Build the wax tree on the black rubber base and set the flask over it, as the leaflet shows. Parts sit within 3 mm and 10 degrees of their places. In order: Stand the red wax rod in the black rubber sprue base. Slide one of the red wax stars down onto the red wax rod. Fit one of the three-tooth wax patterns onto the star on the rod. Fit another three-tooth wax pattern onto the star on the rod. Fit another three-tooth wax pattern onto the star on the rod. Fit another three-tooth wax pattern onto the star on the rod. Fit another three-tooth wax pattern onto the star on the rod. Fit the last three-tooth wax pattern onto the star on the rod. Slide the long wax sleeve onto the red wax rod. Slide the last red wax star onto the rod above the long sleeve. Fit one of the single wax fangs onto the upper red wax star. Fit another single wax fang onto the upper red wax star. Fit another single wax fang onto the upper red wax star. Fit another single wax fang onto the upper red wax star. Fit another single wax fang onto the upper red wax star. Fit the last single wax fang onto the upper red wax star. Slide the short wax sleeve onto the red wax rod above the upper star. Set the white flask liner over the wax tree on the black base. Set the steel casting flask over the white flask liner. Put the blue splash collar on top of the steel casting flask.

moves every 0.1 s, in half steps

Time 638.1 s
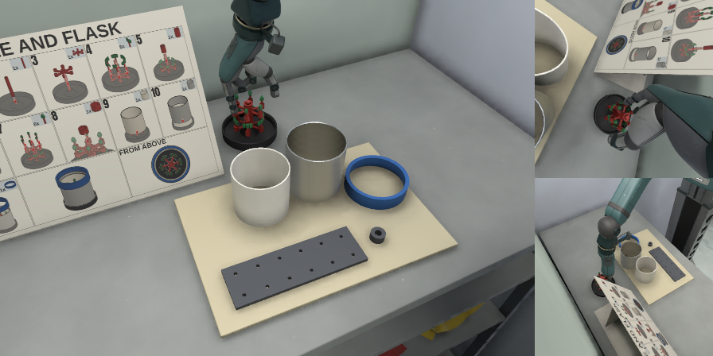C547 R494619415545587517411545509038t515520625i522606624m506541564e548516350

hold
R500500497
R498500496
R495500496500498500500
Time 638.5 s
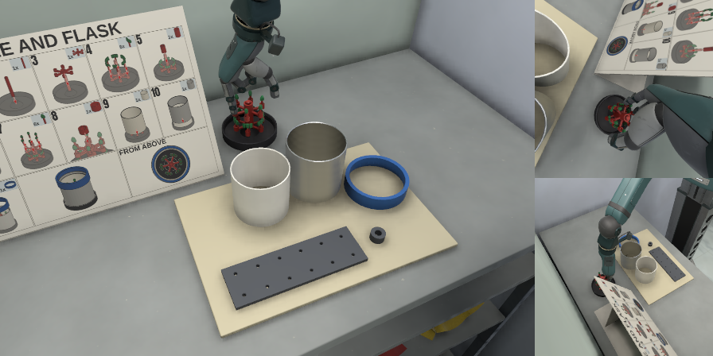C547 R494619414545587517411545509038t515520625i522606624m506541564e548516350

R491498498
R487498500
R487498503
R488498505500498500500
